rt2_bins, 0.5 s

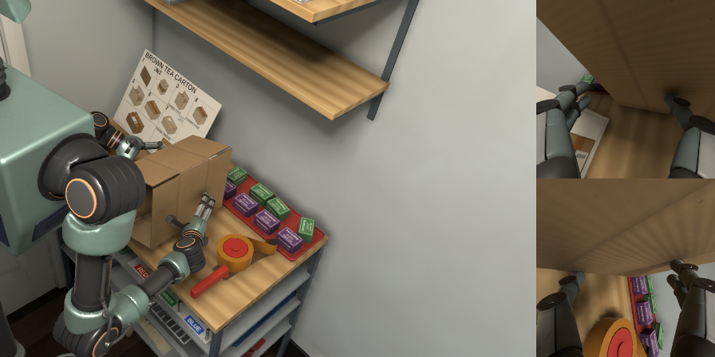R 481 -129 125, 77 51 -39, 55 -20 82, 118, tips 0 -67 146, 12 69 146, -12 68 147. L 563 75 126, 34 -82 -46, -89 -13 -43, 104, tips 0 63 145, 12 -58 146, -12 -58 146. Base. Camera -311 -688 1178, 68 31 -67, 53 -83 16

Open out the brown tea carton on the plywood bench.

0 124 128 132 140 151 135 12 128 126 128 128 128 128 128 128 128 126 131 155 125 128 127 55 128 125 128 128 128 128 128 128 128 128 128 128
